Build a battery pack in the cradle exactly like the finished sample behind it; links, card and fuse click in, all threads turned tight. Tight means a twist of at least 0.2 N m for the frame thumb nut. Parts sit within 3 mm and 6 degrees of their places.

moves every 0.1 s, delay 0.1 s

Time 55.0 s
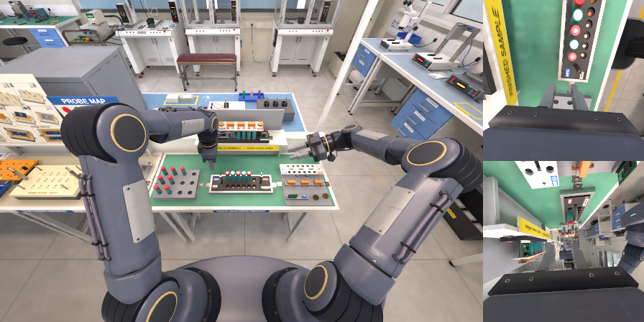C551 R545635370409542500500500400032e596570303 L461649366500600500500500400030e438550303 E500550

L448510505
L449511505
L451511505
L457509505
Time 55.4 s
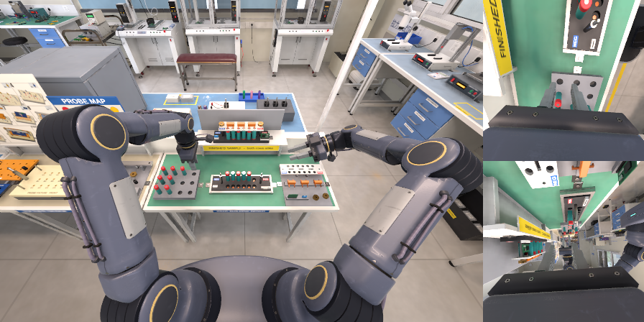C551 R545635370409542500500500400032e596570303 L440653369500600500500500400030e428552304 E500550

L469507503
L483504501
hold
L499499499
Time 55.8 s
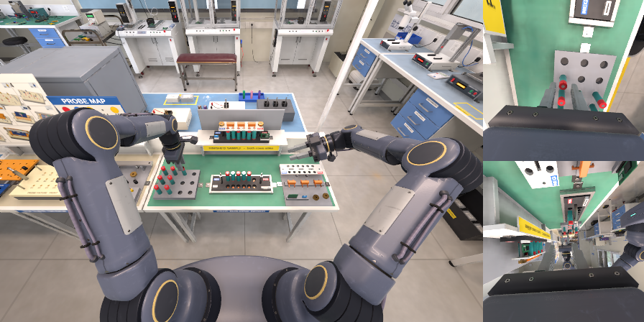C551 R545635370409542500500500400032e596570303 L429656370500600499500499400030e425554305 E500550

hold
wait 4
L501500499
hold
hold
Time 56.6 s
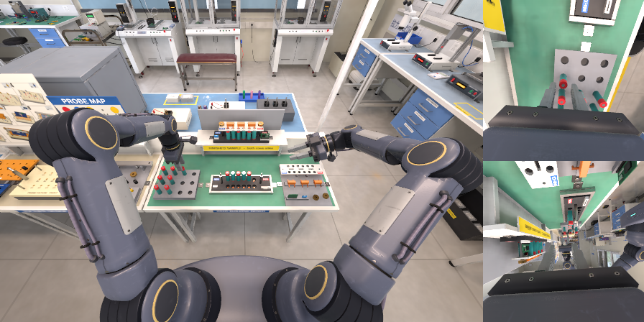C551 R545635370409542500500500400032e596570303 L429656370500600500500500400030e425554305 E500550

L500499499
hold
L500500499
L500506499
L500512499
L499515499
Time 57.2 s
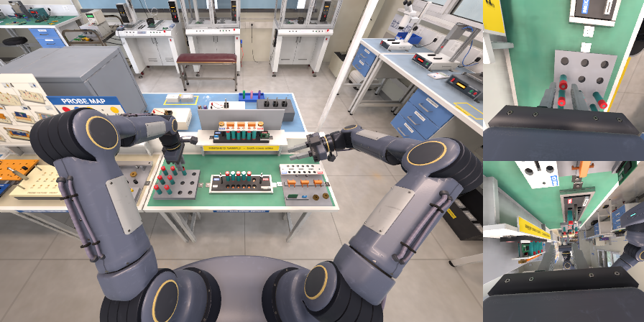C551 R545635370409542500500500400032e596570303 L429658370500600500500500400030e426555306 E500550

L499514500
L500508499
L500502499
hold
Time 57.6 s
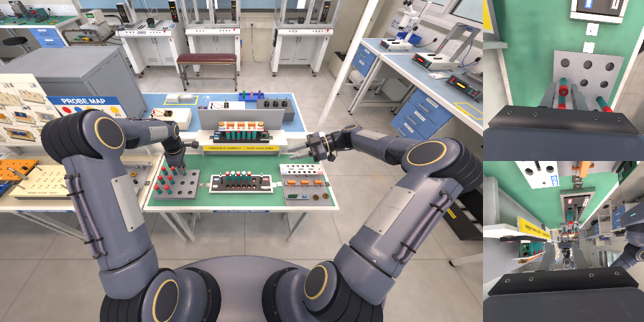C551 R545635370409542500500500400032e596570303 L429663370500600499500499400030e426556307 E500550

L500499499501500500470
hold
hold
L499500499
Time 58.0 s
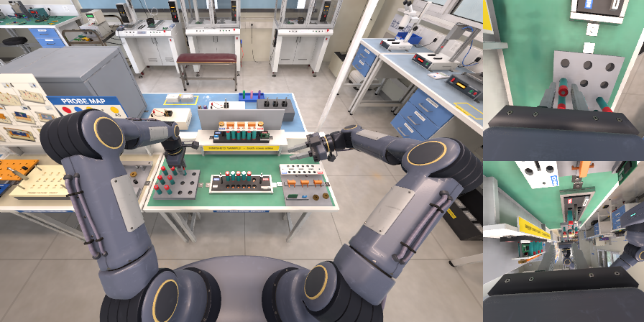C551 R545635370409542500500500400032e596570303 L429662370500600500501500400029e426556307 E500550

hold
hold
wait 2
L500493499
L500484499500500499500
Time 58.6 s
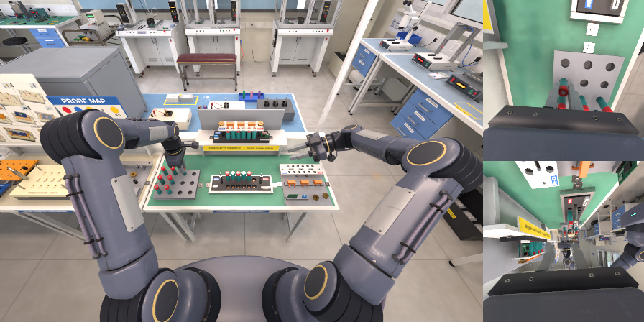C551 R545635370409542500500500400032e596570303 L429662370500600500500500400017e426556307 E500550

L502471499500500494500
R498498498 L504462498500500488500
R487496493500500502500 L509459494500500482500
R474494487500500505500 L515462488500500477500
